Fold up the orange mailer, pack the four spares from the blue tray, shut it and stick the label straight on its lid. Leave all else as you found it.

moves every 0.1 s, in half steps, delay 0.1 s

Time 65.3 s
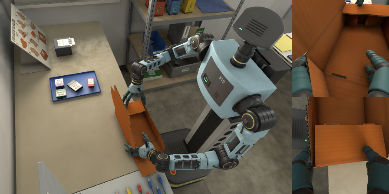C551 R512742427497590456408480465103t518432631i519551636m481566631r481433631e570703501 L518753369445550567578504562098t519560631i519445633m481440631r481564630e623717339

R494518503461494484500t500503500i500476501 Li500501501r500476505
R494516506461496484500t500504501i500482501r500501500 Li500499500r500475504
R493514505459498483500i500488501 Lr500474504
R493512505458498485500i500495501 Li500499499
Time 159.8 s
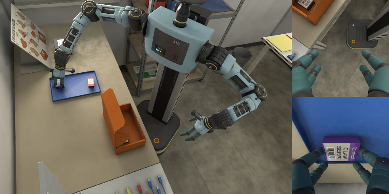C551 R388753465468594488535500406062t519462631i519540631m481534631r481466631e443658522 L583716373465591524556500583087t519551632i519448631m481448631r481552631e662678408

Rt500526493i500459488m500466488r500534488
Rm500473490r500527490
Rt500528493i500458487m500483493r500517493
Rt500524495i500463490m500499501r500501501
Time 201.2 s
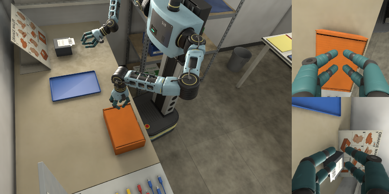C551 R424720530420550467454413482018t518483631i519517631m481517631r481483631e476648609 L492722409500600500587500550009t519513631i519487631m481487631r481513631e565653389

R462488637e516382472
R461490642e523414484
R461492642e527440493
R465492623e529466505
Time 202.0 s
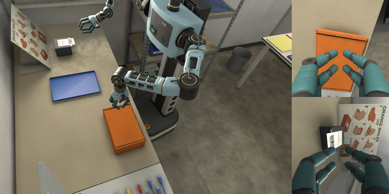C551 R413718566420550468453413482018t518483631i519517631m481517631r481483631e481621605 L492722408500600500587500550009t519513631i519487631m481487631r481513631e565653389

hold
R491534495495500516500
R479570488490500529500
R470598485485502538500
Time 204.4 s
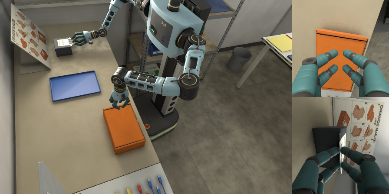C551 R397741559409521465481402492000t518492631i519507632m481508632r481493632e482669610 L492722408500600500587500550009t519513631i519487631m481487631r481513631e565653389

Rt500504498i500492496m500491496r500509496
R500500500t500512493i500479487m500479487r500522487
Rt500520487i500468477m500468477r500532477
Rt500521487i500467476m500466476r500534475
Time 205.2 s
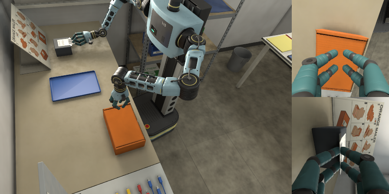C551 R396741559409521465481402492000t518495629i519505630m481505630r481495631e482669610 L492722408500600500587500550009t519513631i519487631m481487631r481513631e565653389

R513442505
R521414508
R525398501
R530396488501500498500
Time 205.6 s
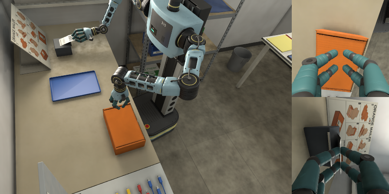C551 R398732560409520465481402493000t518495629i519505630m481505630r481495631e480661611 L492722409500600500587500550009t519513631i519487631m481487631r481513631e565653389

R539414460501502498500
R547442428501502498500
R553468401501504498500
R555484386
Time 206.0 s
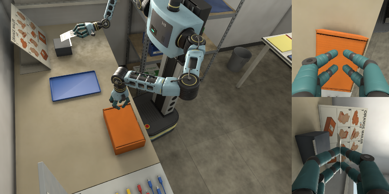C551 R404720553409522466480402492000t518495629i519505630m481505630r481495631e479646611 L492722408500600500587500550009t519513631i519487631m481487631r481513631e565653389

R557492378501502498500
R558492376499502497500
R558492376500502496500
R558494376500502496500
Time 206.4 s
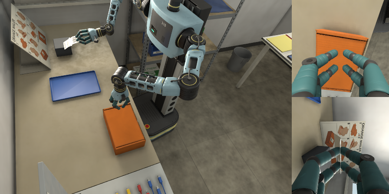C551 R413718534408523468478403492000t518495629i519505630m481505630r481495631e479658611 L492722408500600500587500550009t519513631i519487631m481487631r481513631e565653389

R558494376502502497500
R559492375501502498500
R559492375501502498500
R559494375501502498500e510622399
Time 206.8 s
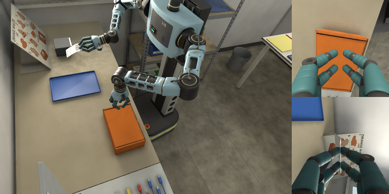C551 R422718513408525470476403492000t518495629i519505630m481505630r481495631e481680605 L492722408500600500587500550009t519513631i519487631m481487631r481513631e565653389

R558494376502502497500e508608387
R558494376500502496500e509594378
R549492397499502497500e509570394
R532494433
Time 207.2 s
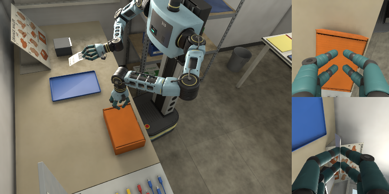C551 R432717491408527473474404492000t518495629i519505630m481505630r481495631e484703583 L492722408500600500587500550009t519513631i519487631m481487631r481513631e565653389

Rt500518490m500468477r500532476
R507498492
hold
hold
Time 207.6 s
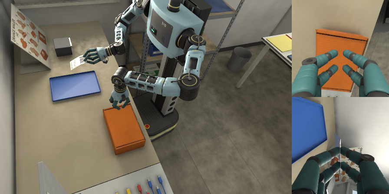C551 R434716487408527473474404492000t518495629i519505630m481505630r481495631e484705579 L492722408500600500587500550009t519513631i519487631m481487631r481513631e565653389

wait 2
R501500503
hold
R500500504
hold
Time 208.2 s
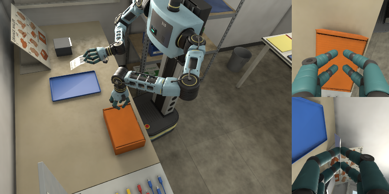C551 R434717487408527473474404492000t518495629i519505630m481505630r481495631e484705579 L492722408500600500587500550009t519513631i519487631m481487631r481513631e565653389

hold
hold
hold
B499507501
B498518504
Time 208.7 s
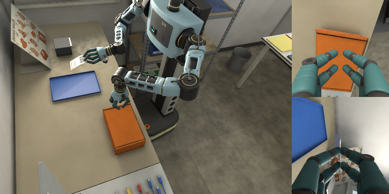C551 R434717487408528472473404493000t518495629i519505630m481505630r481495631e484704578 L493722408500600500587500550009t519513631i519487631m481487631r481513631e566653388

B496531506
R510496492502500501500 B494542509
B493552510
B493558512
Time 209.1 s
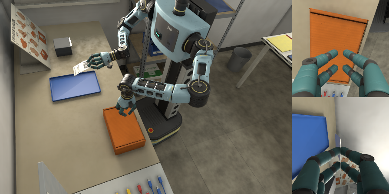C551 R444717474408528471474404492000t518495629i519505630m481505630r481495631e491705568 L504722396500600500586500552009t519513631i519487631m481487631r481513631e575653380

B492561512
B492560512
B492558512
B493552511
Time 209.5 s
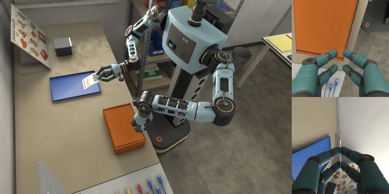C551 R462717449409527468474404491000t518495629i519505630m481505630r481495631e505704546 L525722373500600500584500555009t519513631i519487631m481487631r481513631e596653360

B494544509
B496533507
B497521504
hold
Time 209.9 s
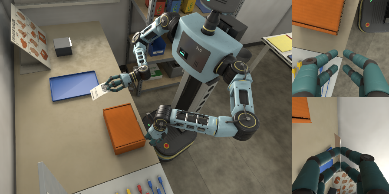C551 R475716433410527465475404490000t518495629i519505630m481505630r481495631e516704530 L540722358500600500582500557009t519513631i519487631m481487631r481513631e612653346

hold
hold
hold
hold
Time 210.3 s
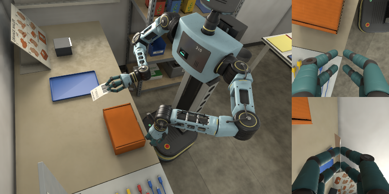C551 R475717433410528465474404490000t518495629i519505630m481505630r481495631e518704528 L539722359500600500582500557009t519513631i519487631m481487631r481513631e614653345

Ri500469478r500533475
hold
hold
R505500499 L495498504
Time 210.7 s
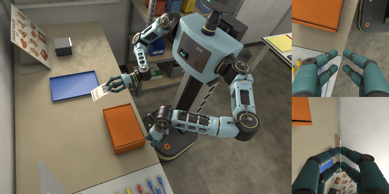C551 R475717432410528465474404490000t518495629i519505630m481505630r481495631e518704528 L540722358500600500582500557009t519513631i519487631m481487631r481513631e614653345

R526504476 L465494512500506500500
R551508449 L431490522500510500500
R569514429 L406486531500514500500
R577514420e536536410 L392484534499516502500
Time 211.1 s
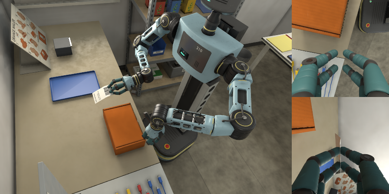C551 R480717428410527465475404490000t518495629i519505630m481505630r481495631e519707524 L534721360500600500584500554009t519513631i519487631m481487631r481513631e610653346

R579514416e536530407 L388482537499516502500
R579510416499498497500 L389482539499516502500
R577510415500498496500 L389482539499516502500
R575510414 L389482539499518502500
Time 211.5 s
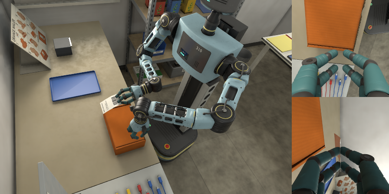C551 R492720414410528466474404490000t518495629i519505630m481506630r481495631e526712509 L516719366501600501589499546009t519513631i519487631m481487631r481513631e592654353

R575510414502498497500 L388482537499518502500
R572512417502498497500e542500411 L394484535498516503500
R553524441500498496500e532496438 L424488527
R530536469500498496500e519498467 L457494521498506503500
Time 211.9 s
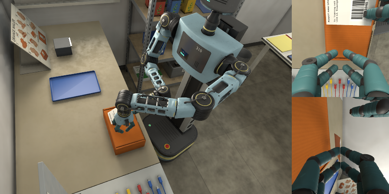C551 R504722400411530466472405489000t518495629i519505630m481506630r481496631e533714494 L498716371501600501592499538009t519513631i519487631m481487631r481513631e575654366

R514544492501500494500e511500493 L473502538
R509546501501500494500 L475512562
R509542505502500492500 L470522580
R509536505502498492500 L469534584
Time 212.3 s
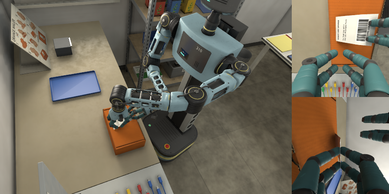C551 R507729397412533466469405489000t518495629i519505630m481506630r481496631e536714490 L492717378500600500593500536009t519513631i519487631m481487631r481513631e569654373

R506522506 L475552571
R505512503 L482564554
R503504502 L490554533
hold
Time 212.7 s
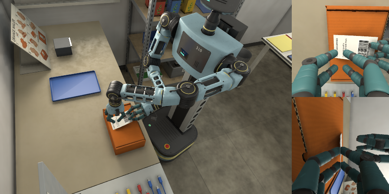C551 R507733398413535466467406487000t518495629i519505630m481506630r481496631e537714491 L488725389500600500593500537009t519513631i519487631m481487631r481513631e564659383

hold
L503502502
hold
hold
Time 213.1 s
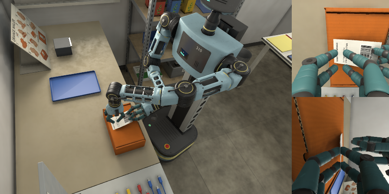C551 R507733398413536466467407487000t518495629i519505630m481506630r481496631e537714491 L487728390500600500593500536009t519513631i519487631m481487631r481513631e563661385

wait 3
R503498499
hold
L504496500
hold
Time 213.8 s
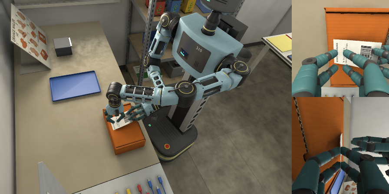C551 R508733398413536466467407487000t518495629i519505630m481506630r481496631e538714491 L487728390500600500593500536009t519513631i519487631m481487631r481513631e563661385

hold
hold
L505530503
L507558504
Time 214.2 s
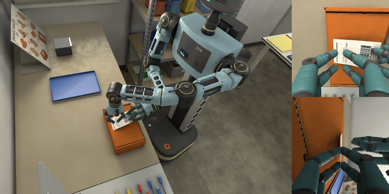C551 R508733398413536466467407487000t518495629i519505630m481506630r481496631e538714491 L488729390500600500593500536009t519513631i519487631m481487631r481513631e563661385

L507568504
L505556503
L503544502
L503536502
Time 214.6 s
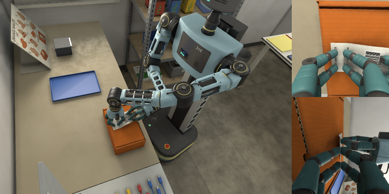C551 R507733398413536466467407487000t518495629i519505630m481505630r481495631e537714491 L488738390500600500593500537008t519513631i519488631m481488630r481513631e563666388

Rt500517490m500468476r500533474 L505530503
Rt500513493i500476485m500474484r500527482
Rt500505498i500491496m500491496r500510495 Lm500499501
Rt500499500i500501500m500501500r500499500
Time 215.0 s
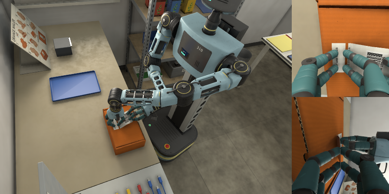C551 R508733398413536466467407487000t518495629i519505630m481506631r481495631e537714491 L488738390499600500593501537008t519513631i519488630m481488630r481512631e563666390

Rt500497500i500503500m500503500r500497500 Lt500497499i500504499m500504499r500495498
Rt500495500i500505500m500505500r500495500 Lt500494498i500508497m500508497r500491497
Rt500486501i500514500m500514500r500485500
Rt500484501i500512500m500512500r500483499 Lt500494498i500509497m500509497r500492497
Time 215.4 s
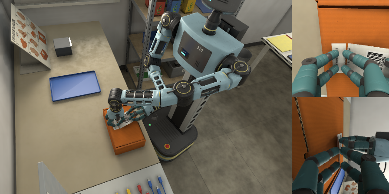C551 R508733398413535466467406487002t518490630i519509631m481509631r481491631e537714491 L488739390499600500593501536003t518510629i519491629m481491628r481508629e563666390

Rt500485500r500485498
Rt500489500i500504500r500491498 Li500503499m500504499
Lt500498500r500497499
Rt500503500i500494499m500494499r500503499 Li500501500m500503500
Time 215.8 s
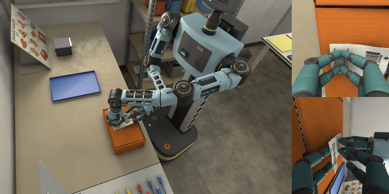C551 R508733398413535466467406487030t518473630i519520631m481520631r481477630e537714491 L489739391500600500593500536000t518508628i519495627m481493627r481506628e563667390

Rt500514497i500484494m500483494r500515496 Lt500499501r500498500
Rt500523493i500473487m500472487r500527490 Lm500502500
Rt500522492i500473485m500472485r500529487
Rt500509497i500488494m500488494r500516493
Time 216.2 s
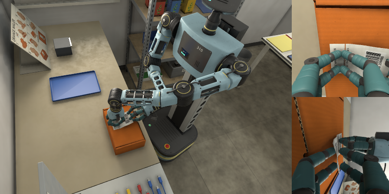C551 R507733398413536466467407487000t518487628i519502624m481503625r481490628e537714491 L489739391500600500593500536000t518508628i519495628m481493628r481506628e563667390

Rt500504499i500497501m500495499r500509497 Li500500501r500498500
Rt500500501i500502503m500500502r500504500 L501524498t500499501m500501500r500499500
R507498504t500498502i500504504m500502503r500501501
R510498503t500497502i500506503m500504502r500498501 Lt500500501i500499500m500501501
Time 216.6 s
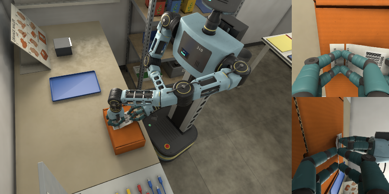C551 R508733398413535466467406487000t518488628i519502626m481503626r481490629e537714491 L489739391500600500593500536000t518508628i519495628m481493628r481506628e563667390

R511496504t500496501i500507503m500505502r500497501 Lm500500501
R515496506i500506502m500506502r500498500 Li500498501r500500501
R518496506t500498500i500505502m500506502r500499500
R519496507i500504502m500505502r500500499 Li500499501r500499500
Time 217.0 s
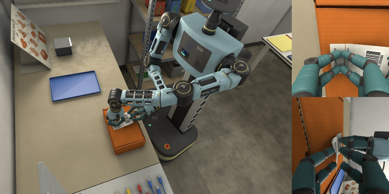C551 R509733398413535466467406487011t518481631i519509629m481508629r481484631e538715491 L488739391500600501593500536000t518509628i519495628m481494628r481507628e563667390

R521494508i500504501r500501499 Li500500501m500500501
R523494509t500501500m500503501r500502499
R525492508 Lt500498500
R527492509501500498500 Lr500497499
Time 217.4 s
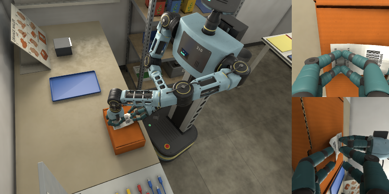C551 R510732399413535466467406488018t518479632i519513630m481512630r481480633e538715491 L488739391500600501593499536000t518510629i519495628m481495628r481508628e563667390

Rr500504498 Lm500500501
Li500500499m500501500r500496499
Ri500501501 Lt500497500i500501500r500495499
Rt501500500i500507501m500507501r500499499 Lt500497500i500501499r500495499
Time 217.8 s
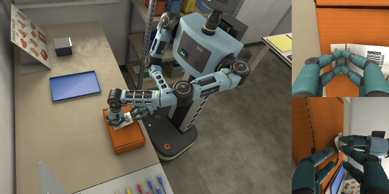C551 R513731400413535466467406487016t518481631i519513630m481513630r481482632e539715492 L488739391500600500593500536000t518509628i519495628m481495628r481508628e563667390

hold
Rt500499500 Li500501500
Rm500503500 Lt500499501m500501500r500497500
hold
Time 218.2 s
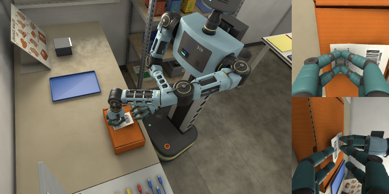C551 R514731400413536466467407487023t519480631i519519631m481519631r481480631e540715492 L489739391500600500593500536000t518508628i519495628m481494628r481507628e563667390

Li500500501r500498500
Lt500500501m500500501
R495504497 Li500499501r500499500
R493506496 Lt500501501i500498501m500499501r500500501
Lm500498501
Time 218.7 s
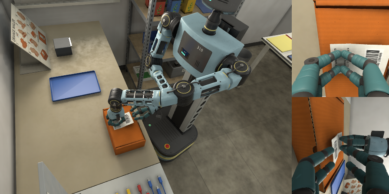C551 R514731400413536466467407487024t518480631i519520631m481520631r481480631e540715492 L489739391499600500593500536000t518508628i519495628m481494628r481507628e563667390

Lr500501501
R495502497 Li500497501
Li500498501
Lr500500501
Li500499501m500499501
R503498502
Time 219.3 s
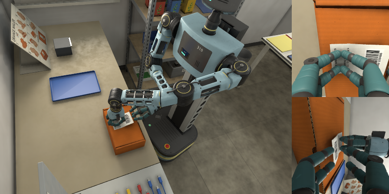C551 R513732400413536466467407487024t518480631i519520631m481520631r481480631e540715492 L489739391500600500593500536000t518508628i519494628m481494628r481507628e563667390

R512490507
R507472527503500495500
R492452549504500489500e482504538 L501522498
R472440567506500485500e470502552 L501502498e504492486
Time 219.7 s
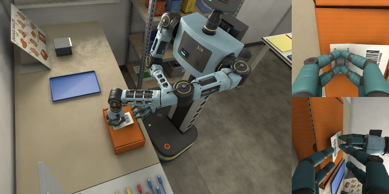C551 R515729402414537466466407487024t518480631i519520631m481520631r481480631e540715493 L489739391500600500593500536000t518508628i519494628m481494628r481507628e563667390

R455440578506500485500e463500559 L506476501e509478466
R441450581505502487500e462496566 L529470510e524472431
R433460583504502489500e460490572 L559476523t500504502i500494503m500495503r500505502
R429466586506502490500e460484576 L567494525
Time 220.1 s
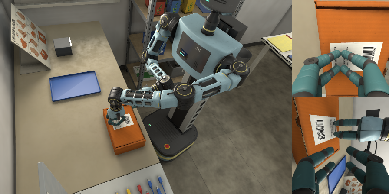C551 R507721414418546467457411484024t518480631i519520631m481520631r481480631e535716502 L490737391500600500593500536000t518509629i519493629m481492629r481507629e564664385

R431474578505502491500e463482571 L550512518
R451484552
hold
Lm500499500
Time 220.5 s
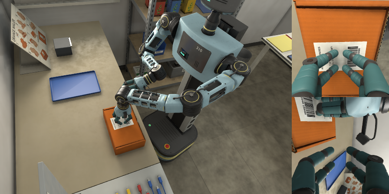C551 R497717426420551468453414482024t518480631i519520631m481520631r481480631e528713515 L497738394499600500593501536008t518512631i519488631m481488631r481512631e569663375

hold
hold
R500496507500500500500 L503502499
R494492518501500498500 L504508498
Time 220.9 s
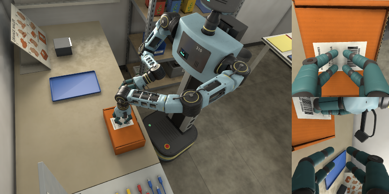C551 R497717426420551469453414482024t518480631i519520631m481520631r481480631e528713515 L497738394500600500593500536008t518512631i519488631m481488631r481512631e569663375

R472486539503500495500 L504516498
R447482559504500493500 L504524500
R429480574504500489500 L504524500i500499500
R426480575504500489500e466462575 L504518500
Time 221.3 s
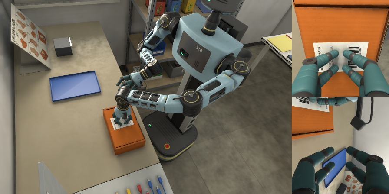C551 R491714433421553469450415481024t518480631i519520631m481520631r481480631e527712519 L497738394499600500593501536007t518512631i519489630m481489630r481512631e569664375

R445484554 L504498500i500498501m500498501
R469490528 L509476501i500498501r500501500
L537474512r500501501
R501496503 L563482523
